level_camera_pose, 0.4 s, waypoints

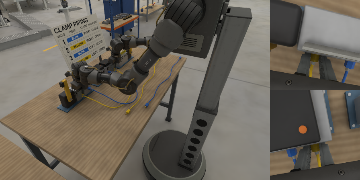R -170 665 1130, -18 98 10, 48 0 88, 18. L -344 665 811, -19 98 10, 48 0 88, 18. Base. Camera 1572, 0 61 79, 100 0 0
R457666533482598510548500588018 L414666453481598510548500588018 B500500500

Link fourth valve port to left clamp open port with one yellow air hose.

R458666532481598511548500588033 L415666452480597511548500588033 B499500500
